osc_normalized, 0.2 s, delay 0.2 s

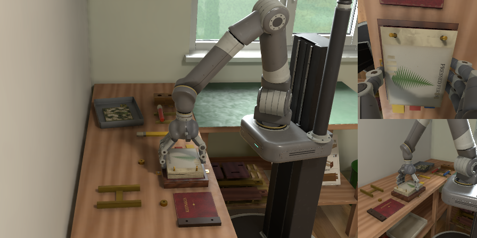R 444 27 61, 0 0 -100, 98 -18 0, 131, tips 0 -80 176, 30 74 178, 0 74 178, -30 74 178. Base. Camera 918 1412 913, -28 -86 -42, -95 30 3

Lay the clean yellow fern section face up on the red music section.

[0.000, 0.000, 0.000, 0.000, 0.000, 0.000, -0.84, 0.000, -0.022, -0.001, 0.000, 0.017, 0.000, 0.000, 0.021, -0.001, 0.000, 0.019, -0.001, 0.000, 0.000, 0.000]
